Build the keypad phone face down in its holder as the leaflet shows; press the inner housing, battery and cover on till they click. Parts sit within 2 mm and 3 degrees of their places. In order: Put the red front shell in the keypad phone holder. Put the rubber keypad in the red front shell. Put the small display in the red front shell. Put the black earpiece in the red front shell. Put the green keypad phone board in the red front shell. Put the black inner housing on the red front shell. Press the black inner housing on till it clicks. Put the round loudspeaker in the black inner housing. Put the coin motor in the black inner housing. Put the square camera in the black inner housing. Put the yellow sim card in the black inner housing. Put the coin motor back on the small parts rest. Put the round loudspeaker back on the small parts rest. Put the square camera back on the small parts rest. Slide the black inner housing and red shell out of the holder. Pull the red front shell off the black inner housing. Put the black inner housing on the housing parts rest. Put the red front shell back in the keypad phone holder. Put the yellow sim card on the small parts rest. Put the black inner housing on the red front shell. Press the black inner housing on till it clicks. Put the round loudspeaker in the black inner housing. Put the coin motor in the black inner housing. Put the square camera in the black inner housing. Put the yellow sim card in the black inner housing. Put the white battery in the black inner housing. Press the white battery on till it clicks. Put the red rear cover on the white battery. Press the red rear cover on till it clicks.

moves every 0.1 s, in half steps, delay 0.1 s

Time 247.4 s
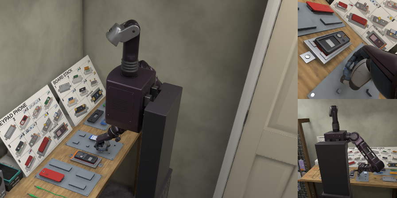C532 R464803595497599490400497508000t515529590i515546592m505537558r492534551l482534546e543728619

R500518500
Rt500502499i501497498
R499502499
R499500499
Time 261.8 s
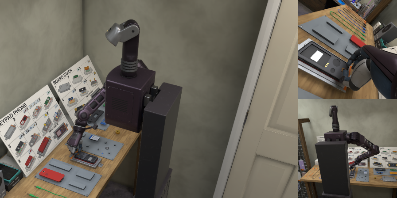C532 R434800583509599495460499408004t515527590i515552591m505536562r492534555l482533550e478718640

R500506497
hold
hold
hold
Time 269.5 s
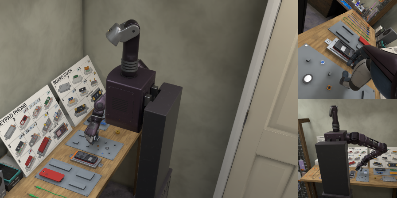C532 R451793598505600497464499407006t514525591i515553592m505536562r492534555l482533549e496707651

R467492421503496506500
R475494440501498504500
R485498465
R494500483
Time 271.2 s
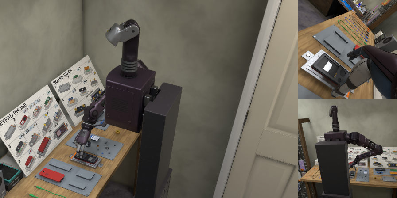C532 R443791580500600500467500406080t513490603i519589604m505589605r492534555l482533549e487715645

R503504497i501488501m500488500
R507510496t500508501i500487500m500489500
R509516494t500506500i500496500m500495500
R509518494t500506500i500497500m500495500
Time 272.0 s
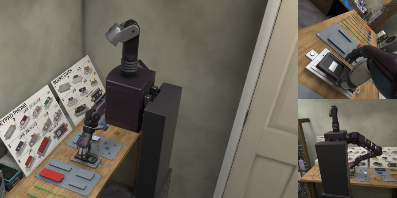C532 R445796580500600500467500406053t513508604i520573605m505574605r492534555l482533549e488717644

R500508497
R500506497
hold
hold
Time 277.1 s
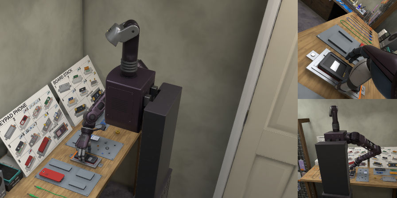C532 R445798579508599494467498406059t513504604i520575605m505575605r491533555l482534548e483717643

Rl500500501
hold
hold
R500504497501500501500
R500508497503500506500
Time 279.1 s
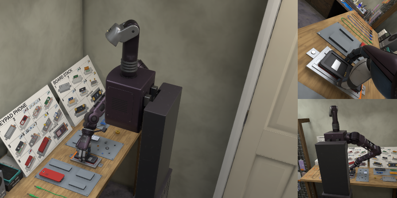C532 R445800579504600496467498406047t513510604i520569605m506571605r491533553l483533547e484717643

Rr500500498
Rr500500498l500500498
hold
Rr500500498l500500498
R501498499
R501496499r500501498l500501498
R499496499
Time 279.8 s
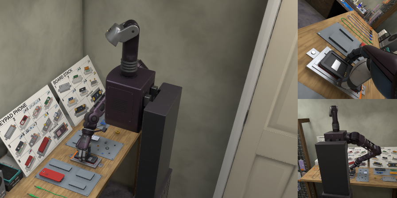C532 R445799579504600496467498406046t513510604i520569605m506569605r492533550l482533545e484717643

R499494499t500511499i500492499r500501498
R500492497
R500492497
R500490497
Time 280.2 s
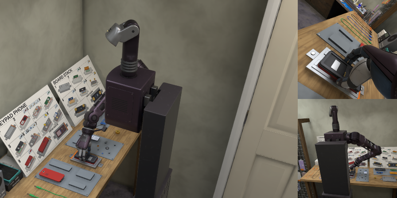C532 R445798579504600497467498406043t512511604i520567605m506568605r492534548l482534543e485717643

R500488497
R499488499
R499492499
hold
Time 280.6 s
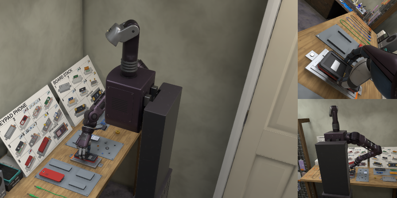C532 R445796579504600497467498406043t512511604i520567605m506568605r492534548l482534543e485716644

hold
Rt502511499i499493500r500501499l500501500
hold
R499498504
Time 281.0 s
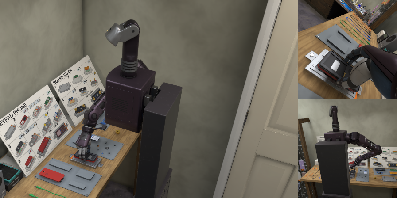C532 R445796579504600497467498406043t512512604i520567605m506568605r492535547l482534543e485716644

R496498516
R490500530501500501500
R487500544503502503500
R483500554503502503500
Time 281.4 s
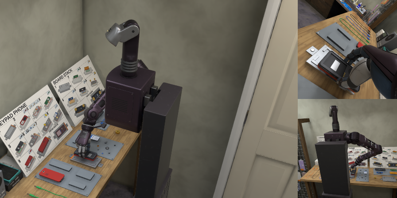C532 R443796586503600497466499406043t513512604i520567605m506568605r492535547l482535543e486713646

R481500558501502504500
R481500561
R481498561503502503500
R481498558
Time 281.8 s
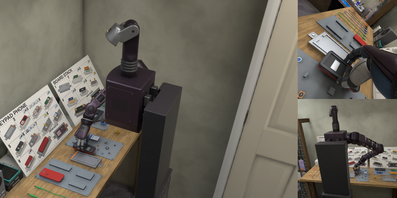C532 R439796597501600498465498406043t513512604i520567605m506568605r492535547l482535543e487711648

R484500552503500503500
R487504538503500503500
R493508521
R497510508
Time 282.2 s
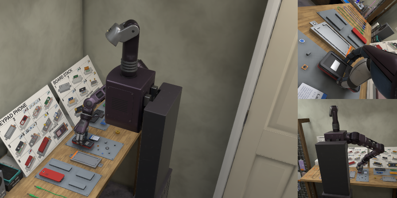C532 R436797608499600500465499406043t513512604i520567605m506568605r492535547l482535543e489711648

hold
hold
hold
R500500497
R500504497
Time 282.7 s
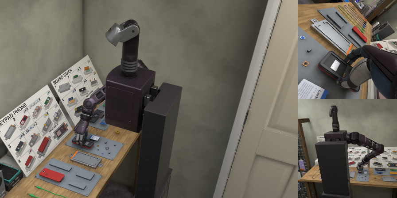C532 R436797609499600500465500406043t513512604i520567605m506568605r492535547l482535543e489711648

R500504497
R500504500
R500504500
hold
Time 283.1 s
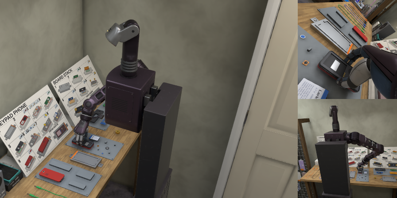C532 R436799609499600500465500406043t513512604i520567605m506568605r492535547l482535543e489712648

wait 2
Rt500505500i500496500m500498500
Rt501500500i500500501m500499500
Rt500498500i500502500m500502500
Rt500496500i500504500m500504500
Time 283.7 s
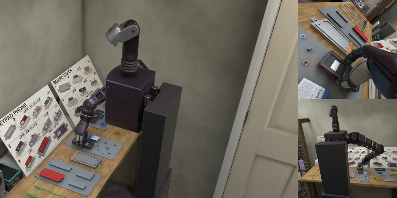C532 R436799609499600500465500406046t513510604i520568606m506568605r492535547l482535543e489712648

Rt500494500i500507499m500507500r500500501l500500501
Ri500505499m500504500r500499505l500499503
Rt500497500r500499504l500499502
Rl501499504
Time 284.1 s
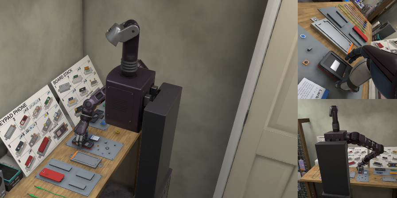C532 R436799609499600500465500406056t513505605i520574605m506574605r492534550l482534545e489712648

Rr500500502l500500503
R500500497
Rr500500502
Rr500500502l500500501
Rr500500503l501499502
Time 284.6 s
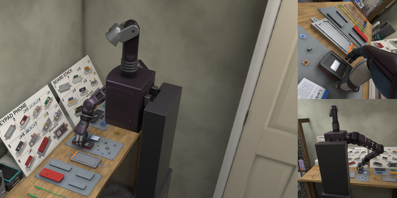C532 R436799609499600500465500406057t513504605i520574605m506574605r492534553l481534548e489712648

R503500497
R507500496499500499500
R511500494500500497500
R510500493500500497500
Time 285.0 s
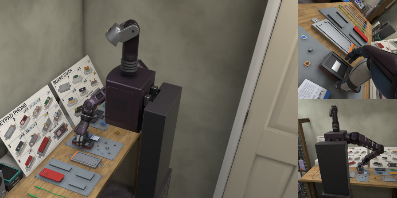C532 R437799608500600499465500406057t513504605i520574605m506574605r492534556l482533550e489712648

R509500494499500496500
R510500493499500496500
R510502493499500496500
R511502494
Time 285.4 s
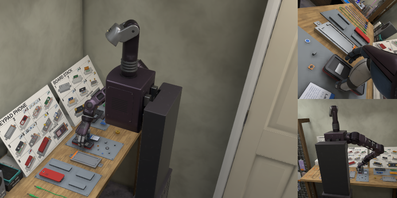C532 R439799607503600498465500406057t513504605i520574605m506574605r492534556l482533550e490712648

R510502496500498497500
R509504494500498497500
R506506494499500496500
R504508496
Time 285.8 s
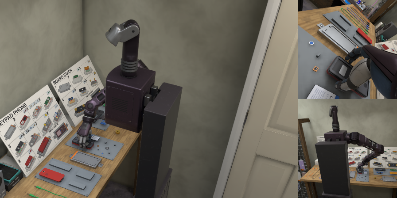C532 R441800607506600498466500406057t513504605i520574605m506574605r492534556l482533550e490713647

R503508497
R501506499
hold
hold
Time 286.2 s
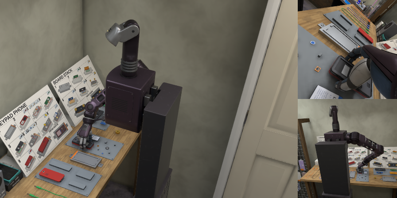C532 R442802607506600498465500406057t513504605i520574605m506574605r492534556l482533550e490713647

R500500497t500502500i500496500m500498500
Rt500505500i500493500m500495500
hold
R499500499t500505500i500494500m500495500
Rt499500500i500499500m500495500
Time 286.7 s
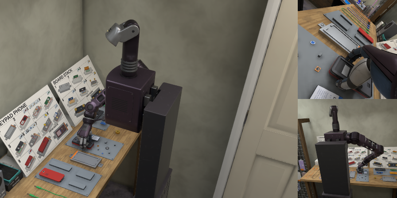C532 R441802606506600498466500406048t513508605i520568605m506569605r492534556l482533550e490714647

R500500497t500499500m500495500
Rt500510499i499495500m499497499r500500499l500500499
Rt502525496i499488499m499492498r500500497l500500498
Rt503537491i498483497m499486496
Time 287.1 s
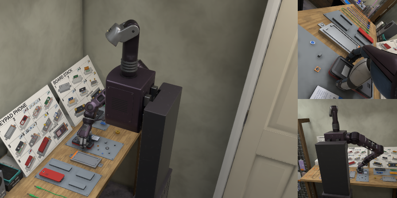C532 R441802606506600498466500406046t513508604i520567605m505567605r492534555l482533550e490714647

Rt503536490i498482496m500484495r500500498l501500498
Rt503537489i498480496m500482495r500500498l501500498
Rr500500498
Rr500500498l500500498
Rr500500498l500500498
hold
R499502499r500500498l500500498
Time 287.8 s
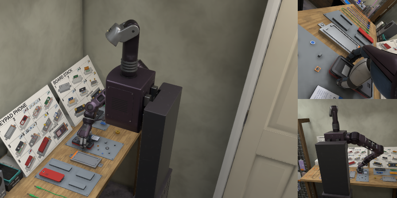C532 R441802606506600498465500406044t513510605i520567605m506567605r492534550l482533545e490714647

Re494498500
R500504497
Rr499501499l500501499
R501504499
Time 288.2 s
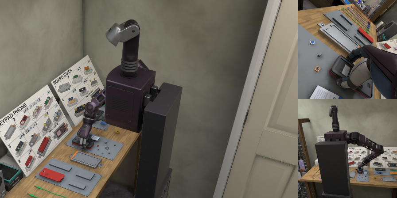C532 R441802606506600498466500406044t513510605i520567605m506567605r491535548l482534543e489713647

R501506499
hold
Rr500501499l500501500
R501508499
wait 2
Rt503542485i498477494m499479493
R501508499t503544484i498476494
R500510500t504544483m499478493
hold
R501512499
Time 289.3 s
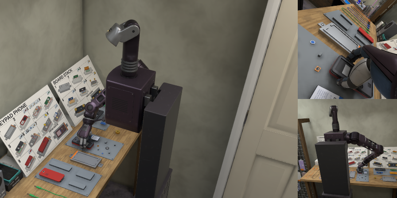C532 R441802606506600498465500406043t513511605i520567605m506567605r491536547l482535543e489714647

hold
hold
R501512499
Rt504539482i498473492m500488497r500501500
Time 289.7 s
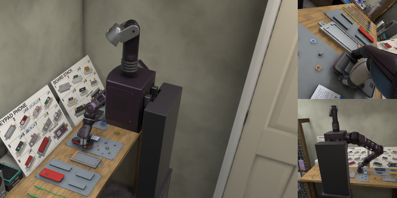C532 R441803607506600498465500406027t513519604i519562604m505554602r491535546l482535543e489714646

hold
hold
hold
R501506499t502537484i498477494m499491497
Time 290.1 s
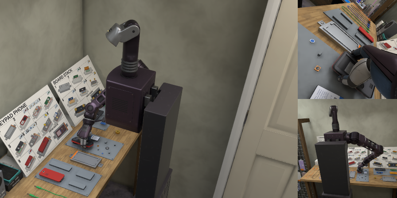C532 R441803606505600498465500406027t514518604i519561604m506553602r492535545l482535543e489714646

R501504499t500518495i500489498m499496498r500500501
R501502499t500499500i500500501m500501500r500500499
R501500499t500498500i500502500m501502500r500500499
R501500499t501497500i499504500m501504500r500501500
R500500500t500489499i500512500m500515501r500500503l500499502
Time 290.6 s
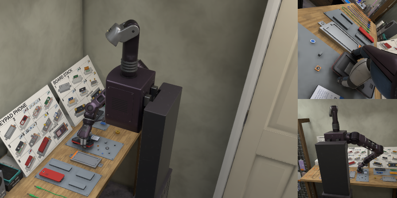C532 R441803606506600498465500406033t513514604i519564605m506555603r492535545l482535543e489714646

R501498499t500484500i500519500m500523502r500499507l500499503
R501498499t500484500i501514500m499517502
Rt499495500i501502500m499507501r500499506l501498503
Rt499502500i500494500l501499503
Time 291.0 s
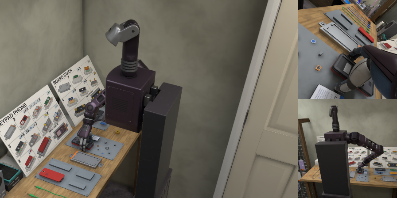C532 R442803607506600498465500406067t513498604i520581605m506576605r492534552l482533546e489714647

Rr500500503l501499502
Rt500503500l500500502
hold
Rr500500501
R499498499
hold
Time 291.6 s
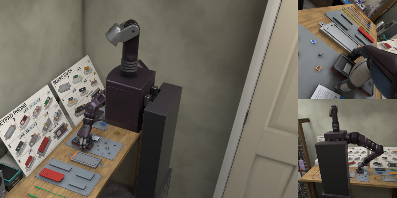C532 R442803607506600498466500406060t513503604i519576605m505576605r492534555l482532550e489714647

hold
hold
R506498494501500504500
R511496492501502507500
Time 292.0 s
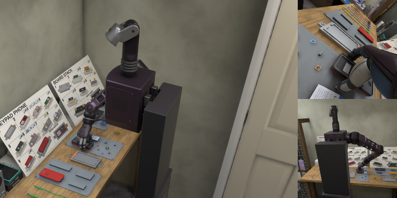C532 R441802607506600498466500406060t513503604i519575605m505576605r492534555l482532550e489714647

R516496490501504510500
R514494489501504510500
R511494489501502507500
R509496492501500504500
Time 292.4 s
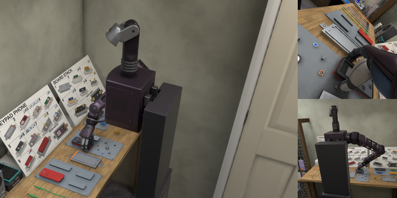C532 R444801605499600499464498407060t513503604i519575605m505576605r492534555l482532550e493712648

R504498493500500503500
hold
hold
hold
Rt500507500i500493500m500495500
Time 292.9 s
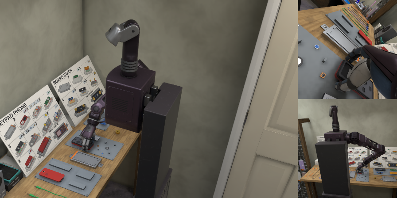C532 R445801604497600499464498407060t513503604i519575605m505576605r492534555l482532550e494712648

hold
Rt500506500i500494500m500495500
Rt500505500i500494500m500495500
Rt500501500i501500500m500495500
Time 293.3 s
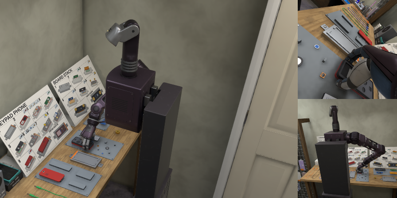C532 R445801604497600499464498407049t513509604i519569605m505571605r492534555l482532550e494712648

Rm500495500
Rt500506500i500497500m500498500
Rt501519498i499491499m500493498r500500498l500501499
Rt502529495i499486499m500488497l501500498
Rt502531493i499485498m500486496r500500497l501500498
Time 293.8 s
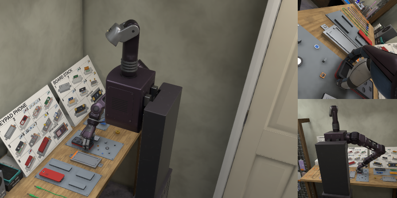C532 R445801604497600499464498407045t513511604i520568605m505568605r492534554l482533549e494712648

Rt502531492i499483498m500485496l501500498
Ri498483497r500500498l500500498
Rr500500498l500500498
Rr500500498l500500498
hold
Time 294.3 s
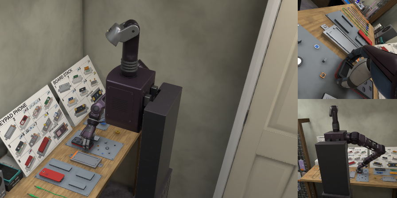C532 R445801604497600499464498407044t512511605i520568605m506568605r492534550l482533545e494712648

R501498499t503531492r499500498l500501498
R506498497
R509500494
R511500494r500501498l500501499
R510498496
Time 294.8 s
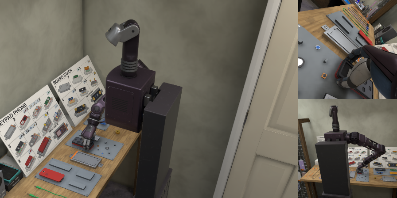C532 R446801604497600499464498407044t512511605i520568605m506568605r491534549l482534544e495712649

R509500497
R506500497
R503500497
hold
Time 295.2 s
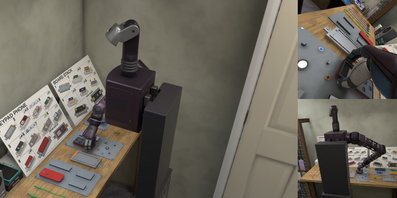C532 R448801604497600499464498407044t512511605i520568605m506568605r492535547l482535543e496711649

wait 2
Rt505542484i498477495m499478493r500501500
Rt505545481i498475494m499477492
R500500497
R500502497t505545481r500501499
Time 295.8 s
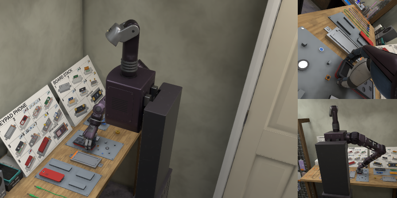C532 R448801604497600499464498407043t513512605i520568605m505568605r492535547l482535543e496711649

R500506497m499476492
R500508497
R500510497
R499510499
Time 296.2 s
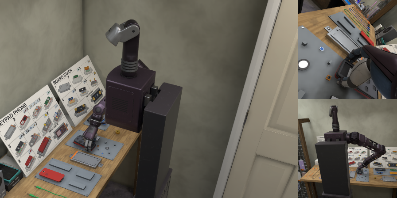C532 R448803603497600499464498407043t513512605i520568605m505568605r492536547l482535543e496712648

hold
hold
R499502499
R500500500
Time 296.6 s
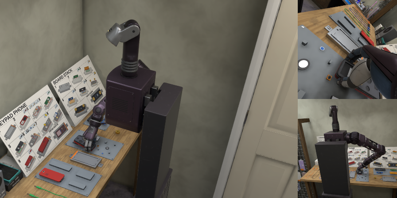C532 R448802603497600499464498407043t513512605i520568605m505568605r492536547l482535543e496712648

R499500499
hold
hold
R499498499t504543483i498477495m499479494
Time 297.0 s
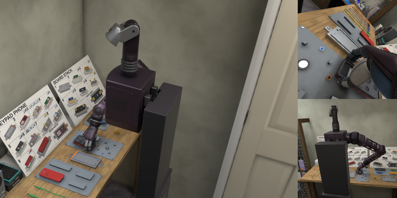C532 R448802603497600499464498407043t513512605i520568605m505568605r492536547l482535543e496712648

R499496499t503537488i499480496m500482496
R497494500t503533490i499482497m500484496
R496494501t502530492i499484497m500485496
R493496501t502528493i498485497m499486496
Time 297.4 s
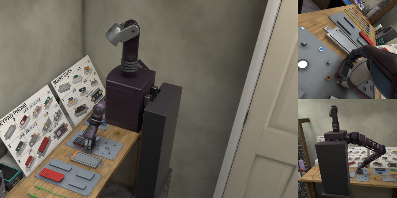C532 R448801604497600499464498407044t513512605i521568605m505568605r492536547l482535543e496712649

R491498503t502526494m499486497
R490500504t502525494i499486498m499487497
R491500503i499487498m500488497
Rt502524495
